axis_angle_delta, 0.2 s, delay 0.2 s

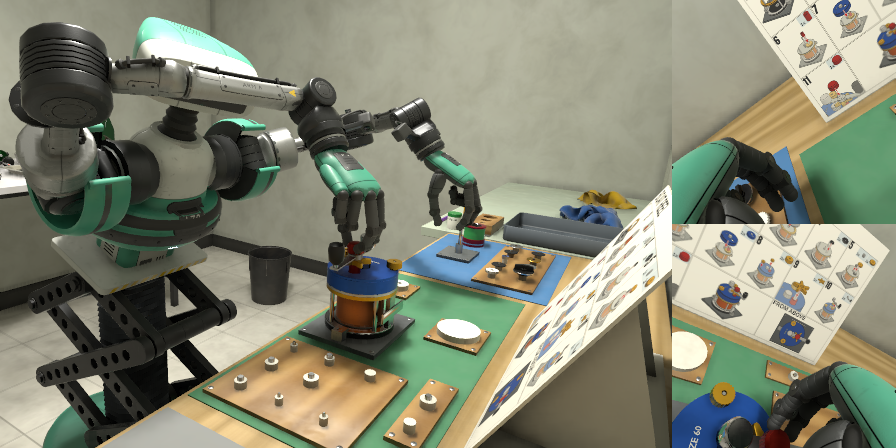R 589 -59 148, -1 1 -100, 95 -32 -2, 15, tips 13 32 123, 25 62 124, 6 63 125, -10 40 60, -21 40 54. L 636 235 132, 0 0 -100, -100 -9 0, 29, tips 15 -24 124, 24 -69 125, 6 -69 125, -10 -40 66, -22 -40 59. Base. Camera 923 -683 356, -49 83 -25, 85 52 5

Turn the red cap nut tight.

right position: 0.1 -0.1 0.1; rotation: -0.02 -0.01 -1.00 35.4; gripper: 0.2; thumb: 0.1 0.3 -0.1; index: 0.0 -0.1 0.0; middle: 0.0 -0.1 -0.1; ring: 0.0 0.0 0.0; little: 0.0 0.0 -0.1
left position: 0.0 0.0 -0.1; gripper: 2.9; thumb: 0.0 0.1 0.1; index: 0.0 0.0 0.0; middle: -0.1 0.0 0.1; ring: 0.0 0.0 0.0; little: 0.1 0.0 -0.1
base: 0.0 0.0 0.0
